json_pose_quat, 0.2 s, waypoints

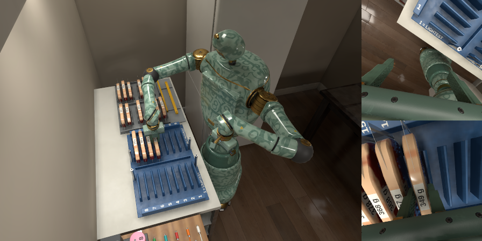R 496 -86 78, 0 0 -100, -94 35 0, 26. L 343 276 245, 0 0 -100, 0 -100 0, 110. Base. Camera 863 689 1131, -40 -56 -72, -82 58 0
{"right": {"position": [0.496, -0.086, 0.078], "rotation": [0.003, 0.569, -0.822, 0.000], "gripper": 0.026}, "left": {"position": [0.343, 0.276, 0.245], "rotation": [0.000, 1.000, 0.000, -0.001], "gripper": 0.110}, "base": [0.000, 0.000, 0.000]}

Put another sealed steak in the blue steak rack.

{"right": {"position": [0.495, -0.086, 0.087], "rotation": [0.002, 0.569, -0.822, 0.000]}}
